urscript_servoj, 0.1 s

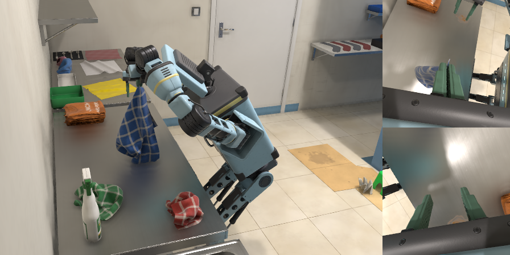R joints 137 53 -68 108 116 -105 -13, 443 -234 1111, 6 24 -97, 97 -23 0, 50. L joints 154 31 -72 78 -48 90 -19, 467 68 1290, 4 -64 -77, -100 -8 1, 3. Torso joints 349. Base. Camera 737 1601 1887, -28 -84 -46, -95 30 3
servoj([2.3903, 0.9335, -1.1806, 1.8834, 2.0178, -1.8370, -0.2258]) # right
rq_move(139) # right
servoj([2.6946, 0.5325, -1.2640, 1.3639, -0.8352, 1.5695, -0.3282]) # left
rq_move(249) # left
set_torso([0.349])
set_base([0.000, 0.000, 0.0000])

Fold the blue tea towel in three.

servoj([2.3898, 0.9342, -1.1805, 1.8844, 2.0179, -1.8365, -0.2256]) # right
servoj([2.7030, 0.5064, -1.2196, 1.2764, -0.7947, 1.5569, -0.3654]) # left
rq_move(244) # left
set_base([0.000, 0.000, -0.0001])
